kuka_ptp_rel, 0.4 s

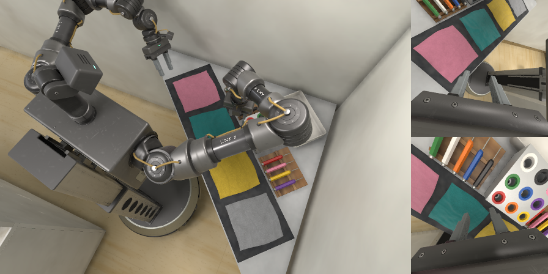R joints 120 45 -122 128 -70 10 153, 427 -311 948, 0 -1 -100, 27 -96 1, 45. L joints 92 29 -82 113 -65 26 96, 418 42 999, -30 -52 -80, -94 4 33, 45. Torso joints 692. Base. Camera -15 -518 1969, 26 24 -93, 56 -83 -6

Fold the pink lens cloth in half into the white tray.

R: PTP_REL {A1 -2.25, A2 -7.05, A3 2.65, A4 -0.07, A5 1.66, A6 -0.23, A7 -1.48}
L: PTP_REL {A1 3.61, A2 -6.40, A3 -4.89, A4 -5.30, A5 -4.08, A6 -2.06, A7 -12.07}
